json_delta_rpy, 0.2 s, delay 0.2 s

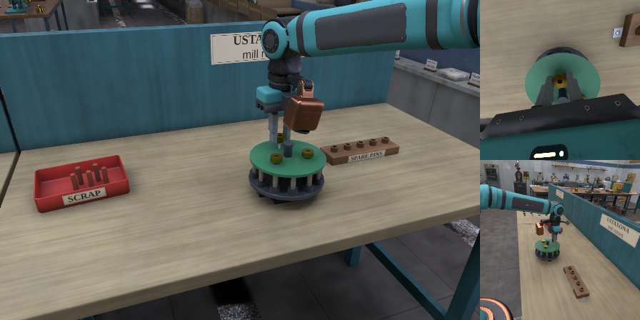R 635 -143 925, 0 0 -100, -46 -89 0, 25. Base. Camera 225 545 1294, 53 -70 -48, -79 -61 0

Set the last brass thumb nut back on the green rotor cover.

{"arm": {"position": {"x": -0.2, "y": 0.9, "z": -6.0}, "grip": 0.00}}
